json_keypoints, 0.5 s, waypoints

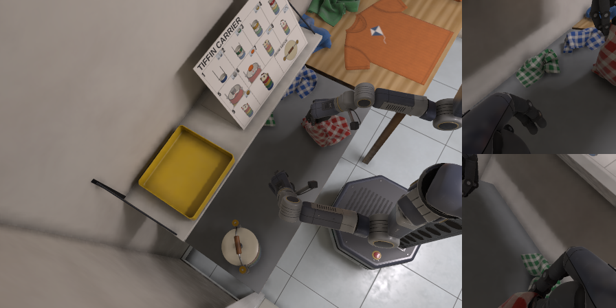R 489 0 200, 19 11 -98, 82 53 22, 0, tips 13 39 125, 21 48 125, 8 50 125, -10 43 56, -22 42 51. L 447 261 172, -13 -27 -95, -91 42 0, 42, tips 15 -18 124, 24 -75 126, 6 -75 125, -10 -40 66, -22 -39 60. Base. Camera 296 580 1484, 29 -21 -93, -82 -56 -13
{"right": {"points": [466.2, -13.1, 317.2, 480.3, -4.8, 197.9, 496.7, 5.8, 202.3], "thumb": [13.5, 39.0, 125.1], "index": [21.4, 47.6, 124.8], "middle": [8.2, 49.8, 125.4], "ring": [-10.1, 42.7, 55.7], "little": [-21.9, 41.9, 50.7]}, "left": {"points": [462.4, 293.5, 286.1, 418.9, 274.4, 171.6, 475.1, 248.3, 171.4], "thumb": [14.9, -18.2, 124.2], "index": [24.1, -75.4, 125.8], "middle": [6.1, -75.0, 125.3], "ring": [-10.3, -40.4, 65.7], "little": [-21.7, -39.2, 59.7]}, "base": [0.0, 0.0, 0.000]}

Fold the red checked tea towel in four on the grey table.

{"right": {"points": [473.0, 50.5, 261.4, 476.9, 51.7, 141.1, 493.2, 63.2, 143.4], "thumb": [17.2, 64.1, 114.6], "index": [19.3, 36.3, 120.3], "middle": [5.5, 39.0, 119.5], "ring": [-10.6, 42.1, 56.2], "little": [-21.6, 41.8, 50.7]}, "left": {"points": [458.4, 310.7, 283.2, 419.5, 302.0, 165.8, 475.9, 275.9, 165.5], "thumb": [15.1, -18.8, 124.3], "index": [24.1, -75.0, 125.8], "middle": [6.1, -74.8, 125.3], "ring": [-10.4, -40.3, 65.7], "little": [-21.4, -38.7, 58.9]}, "base": [-0.1, 0.0, 0.000]}
